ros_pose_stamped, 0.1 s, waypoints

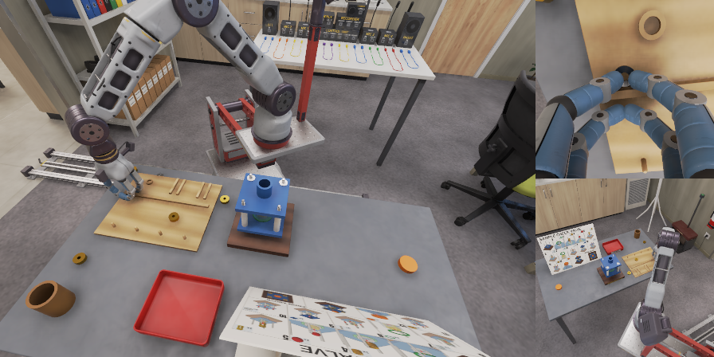R 451 -563 824, 0 1 -100, 64 77 0, 4, tips 18 -8 147, 18 12 148, -18 5 146, -18 -6 146. Base. Camera 1062 -397 1422, -60 31 -73, 43 90 4
pose: {position: {x: 0.4514, y: -0.5633, z: 0.8240}, orientation: {x: -0.339, y: -0.941, z: -0.003, w: 0.003}}
gripper: {position: 0.0039}
thumb: {thumb_x: 0.0184, thumb_y: -0.0083, thumb_z: 0.1474}
index: {index_x: 0.0184, index_y: 0.0116, index_z: 0.1475}
middle: {middle_x: -0.0184, middle_y: 0.0049, middle_z: 0.1458}
ring: {ring_x: -0.0184, ring_y: -0.0063, ring_z: 0.1456}
base: {forward: 0.0000, left: 0.0000, turn_left: 0.000}

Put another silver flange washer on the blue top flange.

pose: {position: {x: 0.4632, y: -0.5543, z: 0.8467}, orientation: {x: -0.340, y: -0.941, z: -0.003, w: 0.002}}
gripper: {position: 0.0000}
thumb: {thumb_x: 0.0183, thumb_y: 0.0037, thumb_z: 0.1422}
index: {index_x: 0.0184, index_y: -0.0063, index_z: 0.1399}
middle: {middle_x: -0.0184, middle_y: -0.0066, middle_z: 0.1402}
ring: {ring_x: -0.0184, ring_y: 0.0050, ring_z: 0.1401}
